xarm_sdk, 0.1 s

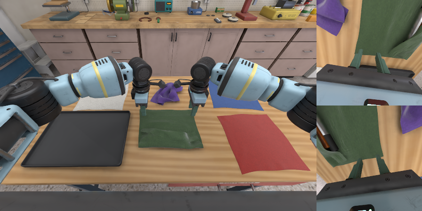R 533 -161 914, -7 -1 -100, 100 -1 -7, 40. L 537 66 911, -7 0 -100, -100 1 7, 38. Base. Head 0 49. Camera 167 0 1361, 66 0 -75, 0 -100 0
right.set_servo_cartesian([533.5, -161.2, 913.6, -175.9, 0.5, 89.6])
right.set_gripper_position(310)
left.set_servo_cartesian([536.8, 66.3, 910.9, 176.1, 0.1, -90.5])
left.set_gripper_position(297)
base.move(0.0, 0.0, 0.0)
head.move(-0.1, 48.7)

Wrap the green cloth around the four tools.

right.set_servo_cartesian([543.0, -161.1, 903.6, -178.9, 0.5, 89.6])
left.set_servo_cartesian([546.6, 66.0, 901.4, 179.2, 0.1, -90.5])
base.move(0.1, 0.1, 0.0)
